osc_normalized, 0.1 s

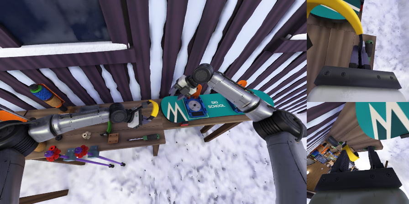R 580 -168 221, 8 53 -85, -44 -74 -50, 52. L 481 7 124, 0 -71 -71, -100 0 0, 4. Base. Head -6 55. Camera 232 -8 662, 57 -6 -82, -11 -99 0

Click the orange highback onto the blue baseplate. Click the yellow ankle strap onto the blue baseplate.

[-0.077, 0.132, 0.001, 0.091, -0.100, 0.172, -0.10, 0.000, 0.000, 0.000, 0.000, 0.000, 0.000, 1.00, 0.000, 0.000, 0.000, 0.000, 0.000]
